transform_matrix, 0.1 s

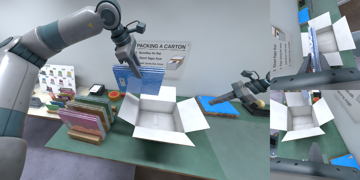R 615 -372 241, 20 54 -82, 94 -34 0, 0. L 578 60 423, 31 -35 -89, -94 2 -33, 34. Base. Camera 143 13 637, 79 13 -60, 16 -99 0
right matrix: 0.284 0.939 0.196 0.615 0.769 -0.345 0.538 -0.372 0.572 -0.002 -0.820 0.241; gripper: 0.000
left matrix: -0.132 -0.942 0.307 0.578 -0.938 0.019 -0.347 0.060 0.321 -0.334 -0.886 0.423; gripper: 0.034
base: 0.000 0.000 0.000

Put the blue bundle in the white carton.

right matrix: 0.284 0.939 0.196 0.614 0.769 -0.345 0.538 -0.372 0.573 -0.001 -0.820 0.242
left matrix: -0.153 -0.908 0.391 0.567 -0.939 0.010 -0.344 -0.014 0.308 -0.420 -0.854 0.416; gripper: 0.000
